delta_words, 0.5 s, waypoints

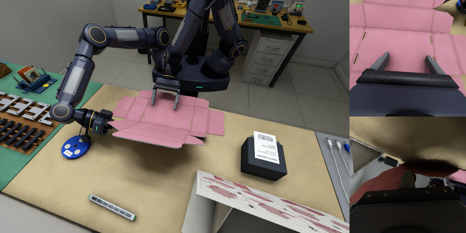R -166 496 356, 92 38 1, -20 45 87, 0. L -41 536 525, -18 64 -74, -97 0 24, 100. Base. Camera 554, 2 76 64, 100 -2 0

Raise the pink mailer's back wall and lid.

R right 20 up 15 away 22 tipnear 18 ccw 13 tipright 2 L right 2 down 12 away 1 tipaway 2 tipright 1 B500500500
